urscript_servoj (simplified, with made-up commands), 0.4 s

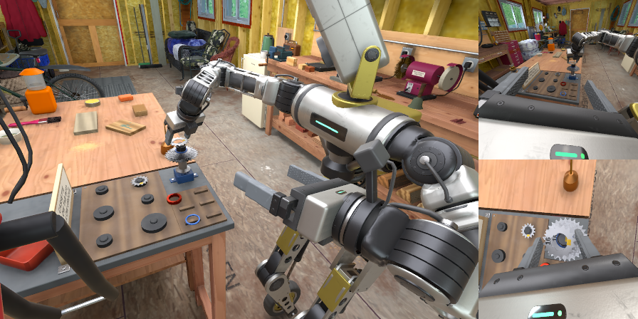R joints 100 67 -94 125 -110 113 126, 384 -364 159, 16 -52 -84, -96 -29 -1, 63. L joints 24 55 3 124 -54 59 -51, 374 154 325, 23 -97 -7, -94 -20 -27, 110. Torso joints 413. Base. Camera 573 421 549, -41 -76 -51, -89 46 2
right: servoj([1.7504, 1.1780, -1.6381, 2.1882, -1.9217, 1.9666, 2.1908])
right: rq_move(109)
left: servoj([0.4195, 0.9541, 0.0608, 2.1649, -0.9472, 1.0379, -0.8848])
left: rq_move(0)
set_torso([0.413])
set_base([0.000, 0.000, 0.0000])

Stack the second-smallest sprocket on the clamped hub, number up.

right: servoj([1.7665, 1.1920, -1.6651, 2.1893, -1.9050, 1.9839, 2.2379])
right: rq_move(131)
left: servoj([0.4177, 0.9541, 0.0619, 2.1658, -0.9477, 1.0376, -0.8854])
